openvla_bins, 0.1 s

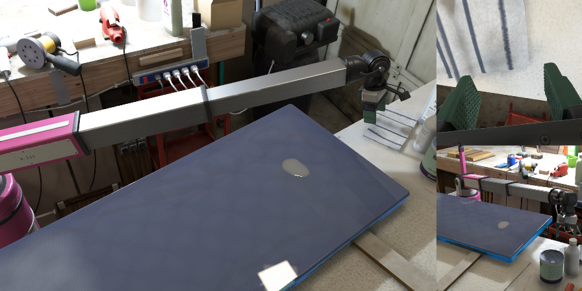R 524 -108 1365, 21 80 56, -60 56 -57, 72. Camera 1867, 1 -71 -71

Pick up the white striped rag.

138 139 129 120 137 120 164
